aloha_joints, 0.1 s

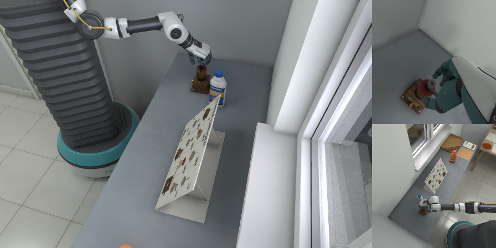R joints 22 18 68 16 -52 19, 565 -377 152, 7 19 -98, 93 -36 0, 29, tips 15 16 124, 15 77 125, 6 44 74, -10 41 65, -21 39 59. Torso joints 457. Base. Camera 184 -1305 873, 21 63 -75, 94 -33 -2
[0.376, 0.309, 1.194, 0.286, -0.915, 0.324, 0.30, 0.015, 0.016, 0.124, 0.015, 0.077, 0.125, 0.006, 0.044, 0.074, -0.010, 0.041, 0.065, -0.021, 0.039, 0.059, 0.457, 0.000, 0.000, 0.000]

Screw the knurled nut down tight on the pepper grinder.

[0.367, 0.272, 1.217, 0.158, -0.949, 0.344, 0.30, 0.015, 0.016, 0.124, 0.015, 0.077, 0.125, 0.007, 0.044, 0.074, -0.010, 0.040, 0.066, -0.021, 0.039, 0.059, 0.457, 0.000, 0.000, 0.000]
